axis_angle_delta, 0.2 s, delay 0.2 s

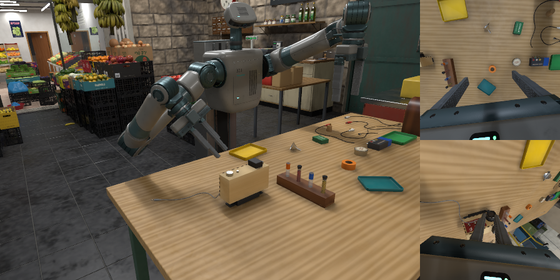R 464 -492 128, 50 42 -76, 11 84 53, 24. L 655 -71 270, 0 0 -100, 0 100 0, 128. Base. Camera 1100 -1060 479, -72 60 -34, 65 76 -4

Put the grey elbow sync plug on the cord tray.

right position: 3.1 -0.7 -6.7; rotation: 0.73 -0.62 -0.30 13.3
left position: 0.0 0.0 0.0; rotation: -0.57 -0.82 0.08 0.1
